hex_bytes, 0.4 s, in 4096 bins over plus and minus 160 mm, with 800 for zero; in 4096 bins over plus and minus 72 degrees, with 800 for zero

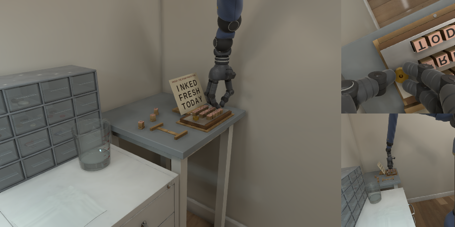R 214 361 1055, 0 100 0, -92 1 -40, 9, tips 0 -15 175, 15 16 178, -15 18 178. Base. Camera 409, 0 36 93, 100 1 0

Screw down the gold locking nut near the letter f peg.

8208007F88087FDD52FFF8008008008008008008007F37F0800800800
